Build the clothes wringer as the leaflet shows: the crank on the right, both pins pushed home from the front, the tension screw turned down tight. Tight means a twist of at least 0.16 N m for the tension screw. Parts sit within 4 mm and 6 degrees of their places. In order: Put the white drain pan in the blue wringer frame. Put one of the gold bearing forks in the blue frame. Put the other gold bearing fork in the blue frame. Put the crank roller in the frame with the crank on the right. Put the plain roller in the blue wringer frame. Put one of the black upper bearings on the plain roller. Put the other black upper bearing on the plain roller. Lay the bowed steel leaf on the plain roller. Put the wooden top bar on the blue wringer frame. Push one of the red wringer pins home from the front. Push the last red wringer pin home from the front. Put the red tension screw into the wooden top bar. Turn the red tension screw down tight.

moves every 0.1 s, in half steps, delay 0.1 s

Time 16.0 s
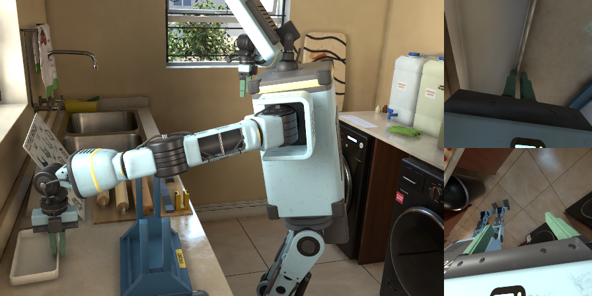C518 R525587714501600500526500597110e582568751 L391660509501600498595500530003e466587509

hold
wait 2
L502476499
L508452498
L529448490501502502500e531460442
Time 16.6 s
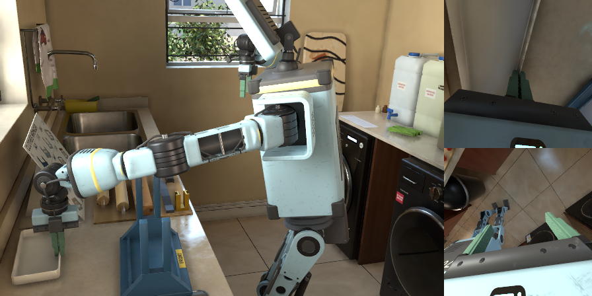C518 R525587714501600500526500597110e582568751 L391658508501600497595499530003e467584507

L555462479500504500500
L573468473500504500500
L585468471502504499500
L593462468503506501500
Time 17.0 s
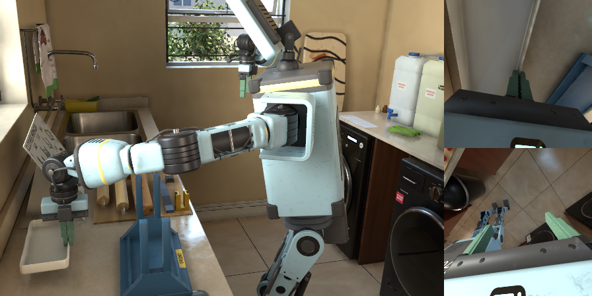C518 R525587714501600500526500597110e582568751 L404649504501600497596500528003e480578489

L596460466503506501500
L598460465500506500500
L596462466500506500500
L587466470502506499500
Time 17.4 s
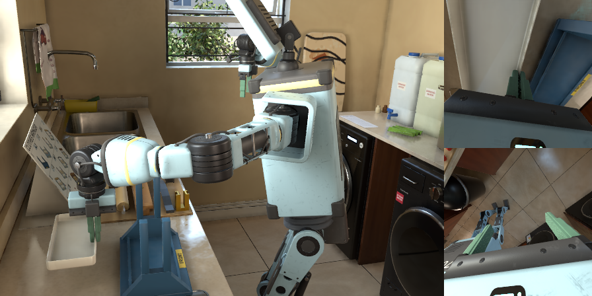C518 R525587714501600500526500597110e582568751 L424641497501600498597500523003e500576473

L567472476
L545480485500502500500
L519490493
L505496497
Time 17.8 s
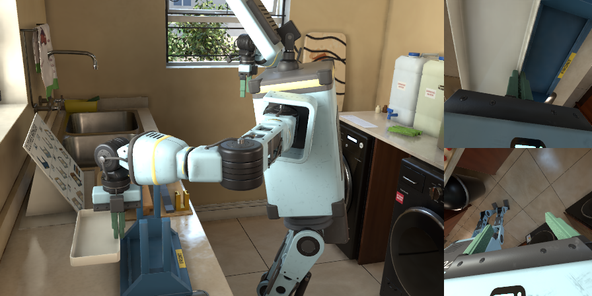C518 R525587714501600500526500597110e582568751 L437636492501600498598499521003e511576469

hold
hold
L517498501
L537500504501500502500
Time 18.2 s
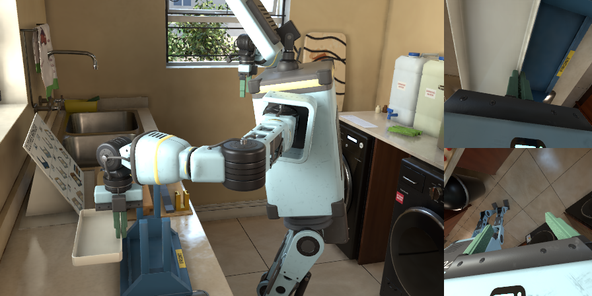C518 R525587714501600500526500597110e582568751 L438636492501600498598499521003e512576468

L547500505
L549500508
L556498511e546510487
L561498513e551514488
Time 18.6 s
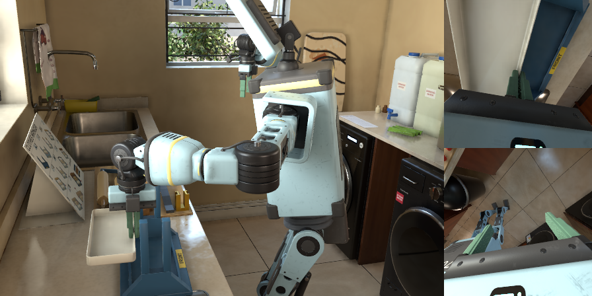C518 R525587714501600500526500597110e582568751 L448636493501600498598500521003e522577466

L566498514
L569500515
L566510514
L558518512
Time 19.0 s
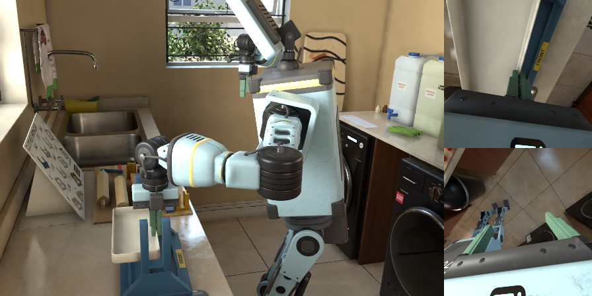C518 R525587714501600500526500597110e582568751 L462636496501600498598500521003e534579464

L537538508
L514554504
L503556501e494502501
L499548498e494504501
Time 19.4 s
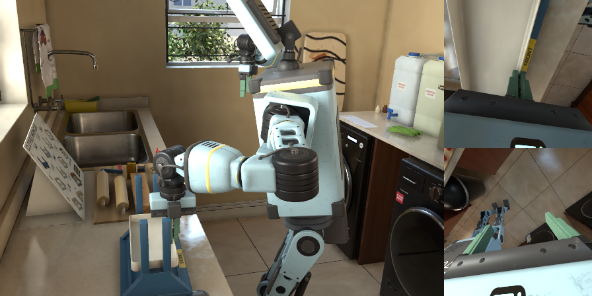C518 R525587714501600500526500597110e582568751 L469646498501600499598499521003e537579464

L498526501e500506500
Le500502500
L500496500
hold
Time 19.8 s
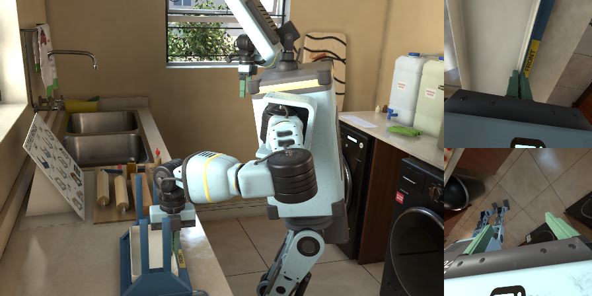C518 R525587714500600500526500597110e582568751 L469651498501600499598499521003e537579464

L500502500
L499506503501500502500
L502512503
L501514502
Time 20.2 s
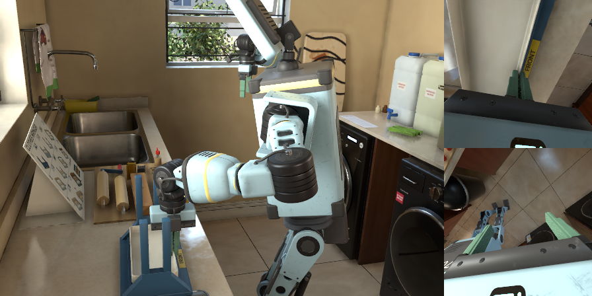C518 R525587714501600500526500597110e582568751 L469652498501600499598499521003e536579464

L500514500
L500514500
L500512500
L500506500
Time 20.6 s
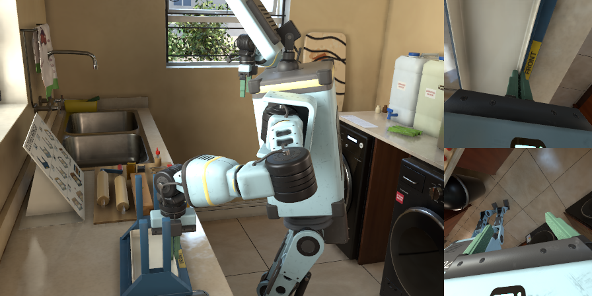C518 R525587714501600500526500597110e582568751 L469655498501600499598499521003e535579464

L500502500
hold
hold
L501500502502500499518
hold
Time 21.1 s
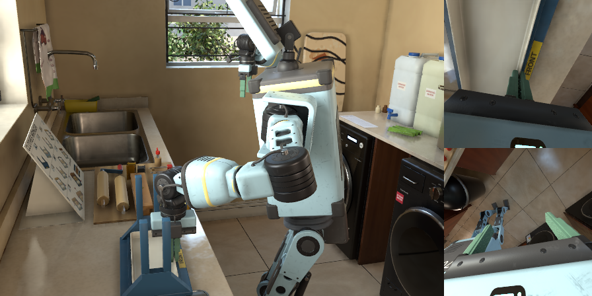C518 R525587714501600500526500597110e582568751 L469656498501600498598500521003e535579464

L500500500
hold
L500484500
L500454500
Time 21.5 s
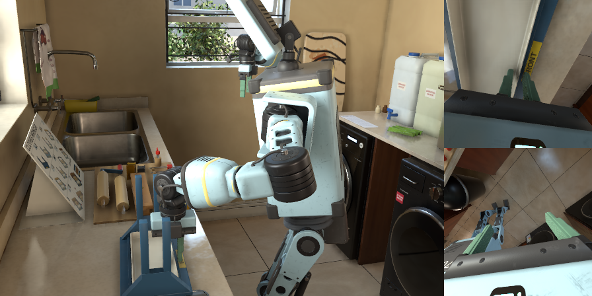C518 R525587714501600500526500597110e582568751 L470656498501600499598499521021e536579464

L500426500e516502500
L498404501500498500500e518508499
L500396512500494500503
L500400528500486500500
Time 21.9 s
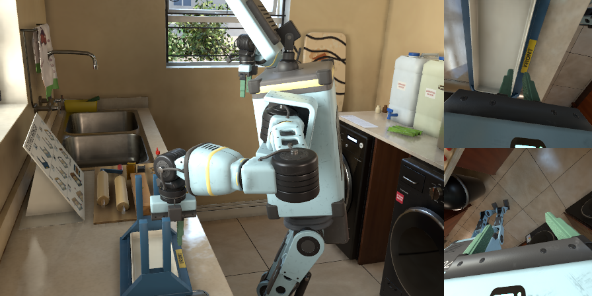C518 R525587714501600500526500597110e582568751 L469638498500600499597500522022e538580464

L500424547500476500500
L501460560499466498500
L501486569501462497503
L501498572502462499500
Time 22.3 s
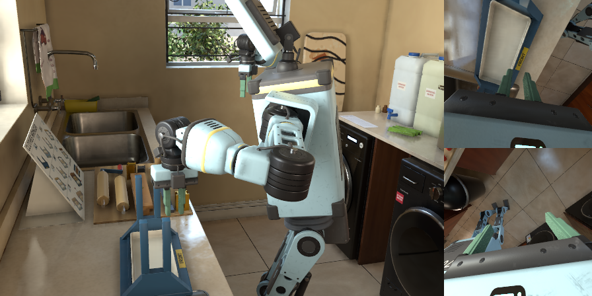C518 R525587714501600500526500597110e582568751 L469625509501600499591500541027e530578464

L500504570500462500503
L502506571500462500500
L502504571502462499500
L501502569502462499500
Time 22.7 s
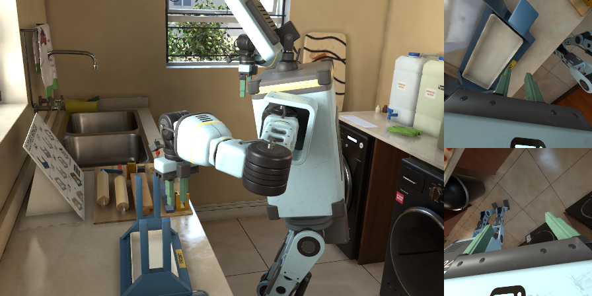C518 R525587714501600500526500597110e582568751 L470626524501600499576500565030e518576466

L501504569500462500504
L502504571500462500500
L500504570502460499503e431486532
L500504570502460499500
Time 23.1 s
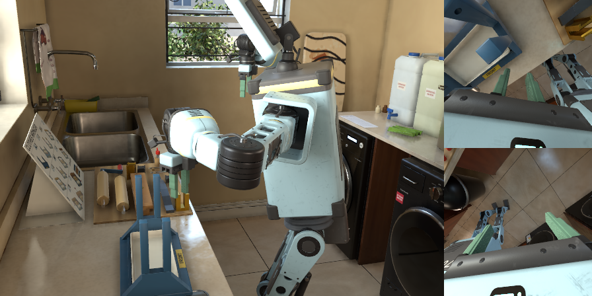C518 R525587714501600500526500597110e582568751 L470626540501600499554500584037e503575472

L501502569500462500500
L504506570500462500500
L501504569500462500504
L500504570502462499500
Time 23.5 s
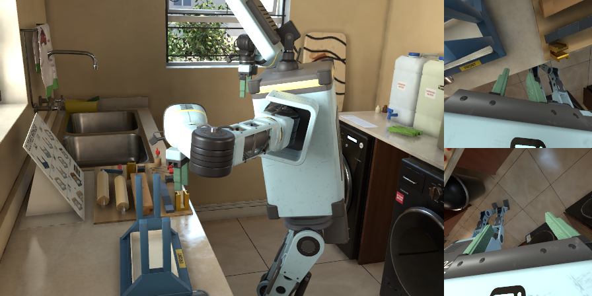C518 R525587714501600500526500597110e582568751 L470627555501600499527501596041e488572482

L500504570502462499503
L501504569500462500500
L501504569501462502500
L501504569501462502500e452488564
